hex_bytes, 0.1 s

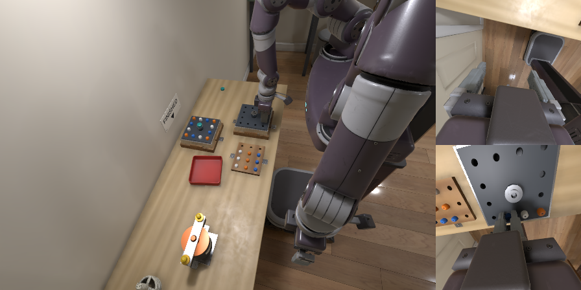R 121 726 662, -1 100 0, 29 1 96, 14. L 128 555 122, -1 100 -1, 28 1 96, 94. Base. Camera 800, -10 80 59, 99 12 0

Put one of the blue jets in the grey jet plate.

8068037FC800800800B25800800800800800800000800800800
